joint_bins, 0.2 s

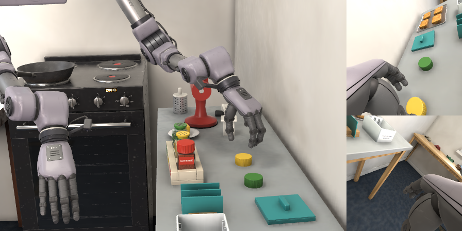R joints 33 -19 45 152 44 -161, 621 41 861, 0 0 -100, 100 0 0, 96, tips 15 -12 123, 26 105 124, 5 106 125, -16 106 122, -40 102 103. L joints 5 29 85 11 -58 31, 505 511 913, 1 -1 -100, -88 -47 0, 56, tips 15 -11 124, 24 -82 125, 5 -82 125, -11 -40 66, -27 -38 59. Torso joints 663. Base. Camera 1597 6 1352, -92 26 -30, 28 96 -2

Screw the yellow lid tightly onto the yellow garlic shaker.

128 128 128 128 128 128 255 128 128 128 128 128 128 128 128 128 128 128 128 128 128 128 129 126 125 122 128 135 149 128 128 128 128 128 128 128 128 128 128 128 128 128 128 128 128 128 128 128
